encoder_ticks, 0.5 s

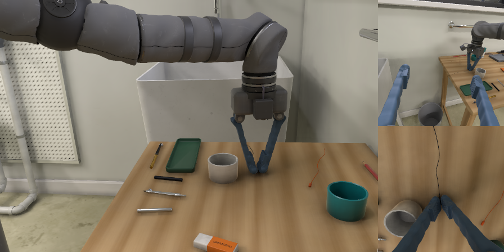R joints 68 -15 -31 17 54 -101 -40, 679 -11 15, 0 0 -100, 100 9 0, 2. L joints 26 103 -77 142 94 46 123, 417 327 221, 91 -38 -18, -40 -91 -12, 124. Camera 582 -636 338, -6 94 -35, 100 4 -5
2818,1875,1698,2241,2666,896,1591,2,2345,3224,1177,3660,3116,2569,3444,124

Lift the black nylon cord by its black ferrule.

2837,1861,1689,2170,2654,956,1551,2,2345,3223,1178,3659,3118,2567,3444,124
